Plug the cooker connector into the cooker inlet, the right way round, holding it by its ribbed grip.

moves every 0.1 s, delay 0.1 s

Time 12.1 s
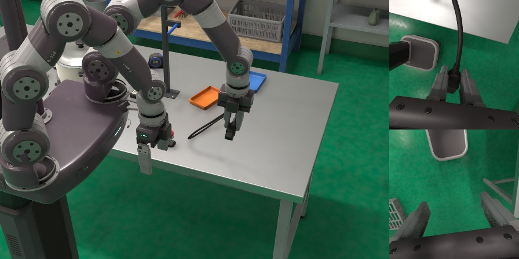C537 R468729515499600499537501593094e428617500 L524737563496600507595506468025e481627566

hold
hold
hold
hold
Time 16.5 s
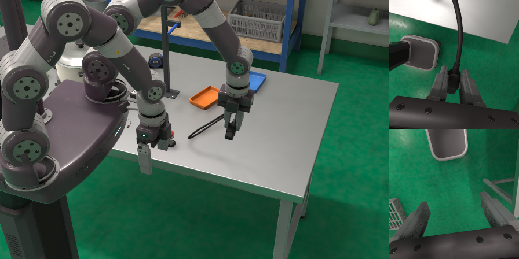C537 R468729515499600499537501593094e429617500 L524737563496600507595506468025e481627566

hold
hold
hold
hold
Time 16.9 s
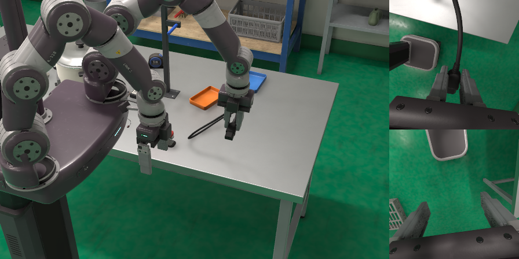C537 R468729515499600499537501593094e429617500 L524737563496600507595506468025e481627566

hold
hold
hold
hold
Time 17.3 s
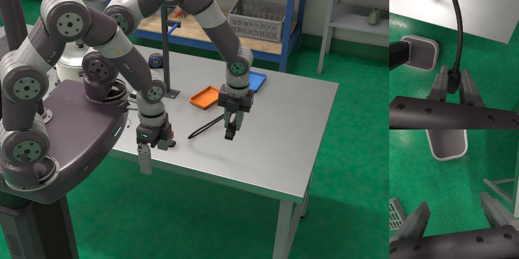C537 R468729515499600499537501593094e429617500 L524737563496600507595506468025e481627566

hold
hold
hold
hold
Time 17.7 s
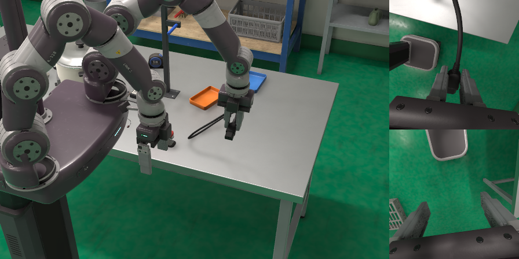C537 R468729515499600499537501593094e429617500 L524737563496600507595506468025e481627566

hold
hold
hold
hold
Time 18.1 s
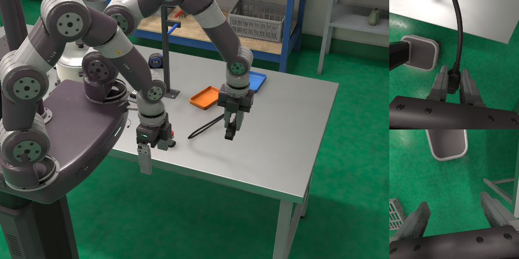C537 R468729515499600499537501593094e428617500 L524737563496600507595506468025e481627566

hold
hold
hold
hold
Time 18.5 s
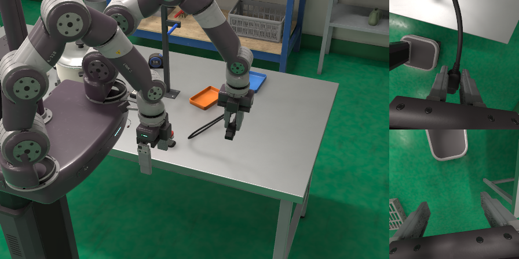C537 R468729515499600499537501593094e429617500 L524737563496600507595506468025e481627566

hold
hold
hold
hold
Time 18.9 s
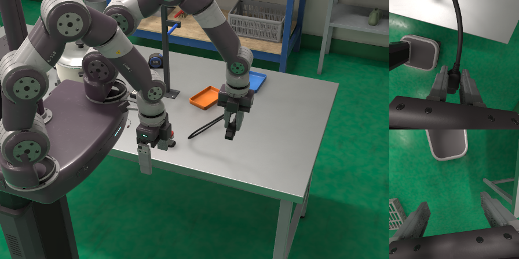C537 R468729515499600499537501593094e429617500 L524737563496600507595506468025e481627566

hold
hold
hold
hold
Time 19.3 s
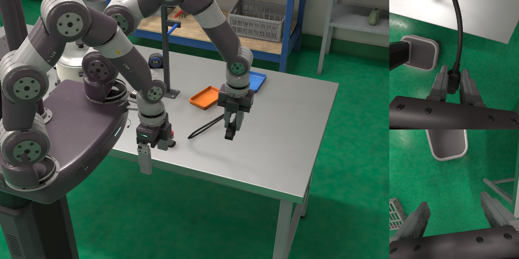C537 R468729515499600499537501593094e429617500 L524737563496600507595506468025e481627566

hold
hold
hold
hold
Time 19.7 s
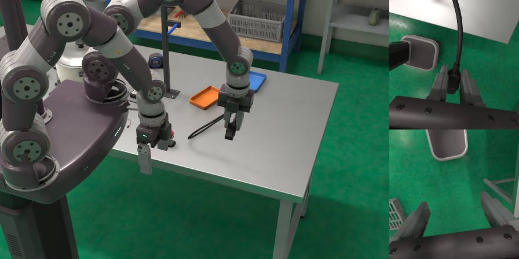C537 R468729515499600499537501593094e429617500 L524737563496600507595506468025e481627566

hold
hold
hold
hold
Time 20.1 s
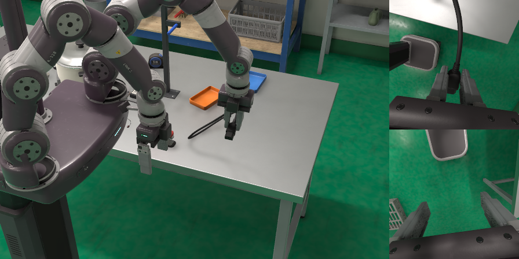C537 R468729515499600499537501593094e429617500 L524737563496600507595506468025e481627566

hold
hold
hold
hold
